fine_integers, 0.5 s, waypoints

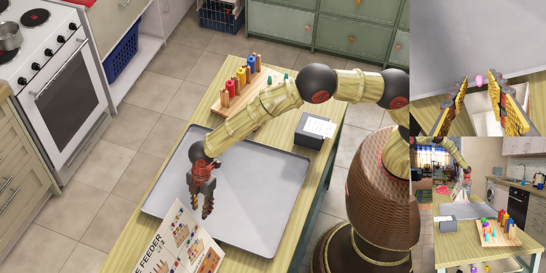R 731 137 96, 8 11 -99, -83 55 0, 38. Base. Camera 557 1012 1580, 9 -63 -77, -100 -6 -7
73076,13715,9640,-14250,26591,971,3806,0,0,0

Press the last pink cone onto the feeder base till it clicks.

74691,17052,8661,-14658,26204,1132,3806,-10,-17,0
